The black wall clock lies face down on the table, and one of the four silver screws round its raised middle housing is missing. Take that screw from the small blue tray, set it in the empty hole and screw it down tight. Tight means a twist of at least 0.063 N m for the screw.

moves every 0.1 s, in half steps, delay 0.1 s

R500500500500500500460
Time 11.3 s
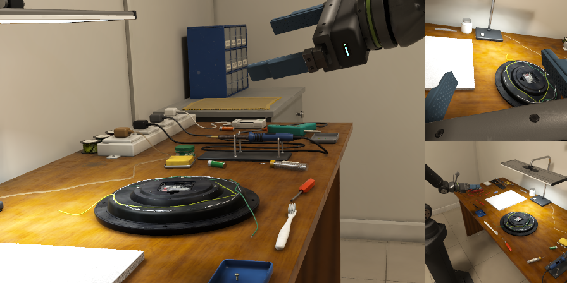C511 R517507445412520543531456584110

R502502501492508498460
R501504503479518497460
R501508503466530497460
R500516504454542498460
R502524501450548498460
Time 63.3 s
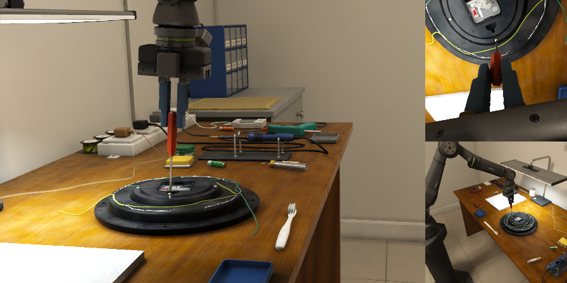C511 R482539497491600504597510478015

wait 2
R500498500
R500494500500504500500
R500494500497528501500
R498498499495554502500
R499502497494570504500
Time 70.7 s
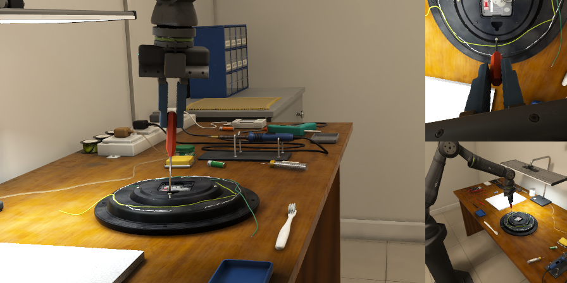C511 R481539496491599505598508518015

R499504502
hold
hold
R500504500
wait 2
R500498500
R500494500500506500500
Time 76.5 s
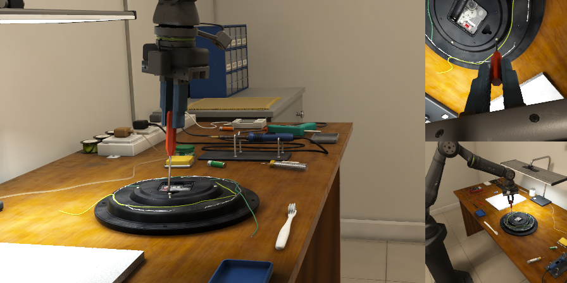C511 R482539497491599505574510433015

R499502497497536501500
R500502500498510499500
R500502500503470499500
R502502501504446497500
R500502500505448498500
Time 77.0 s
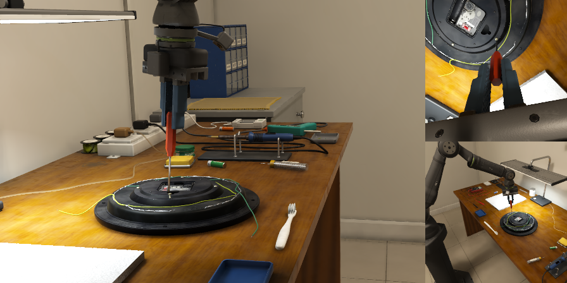C511 R482539496491599505573510433015

R501502503501488498500
R499502502497530501500
R500502500495552502500
R501502498496550503500
R501502498500514500500
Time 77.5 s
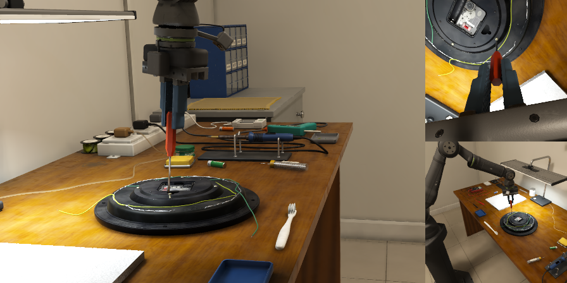C511 R482539496491599505567510426015

R498502499503470499500
R500502500504446497500
R502502501504450497500
R502502501501488498500
R501502503497530501500
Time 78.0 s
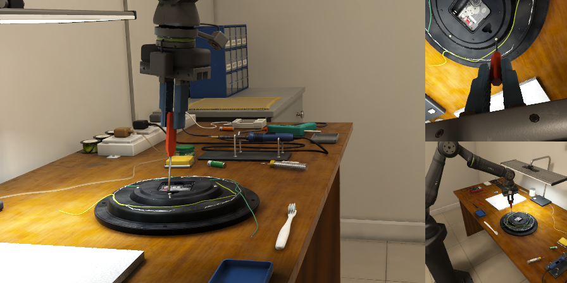C511 R482539496490599505583511446015

R499502502495554502500
R500502500495552502500
R498502499500512500500
R498502499503472499500
R498504499504470497500
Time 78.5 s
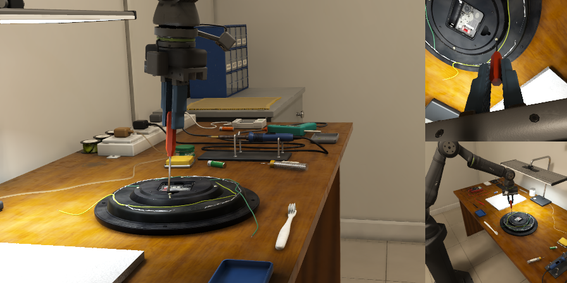C511 R482539496491599505567509426015

R500504500
R502504501500496500500
R502504501
hold
hold
